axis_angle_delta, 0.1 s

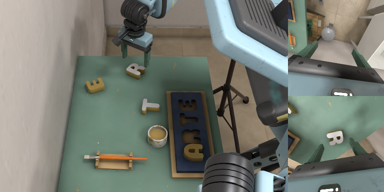R 514 -308 70, -1 -1 -100, 84 -54 -1, 82. L 395 477 330, 0 0 -100, 0 100 0, 110. Base. Camera 525 749 1016, -3 -68 -73, -100 2 2

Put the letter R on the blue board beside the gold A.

right position: 0.0 0.0 -0.6
base: 0.0 0.0 0.0
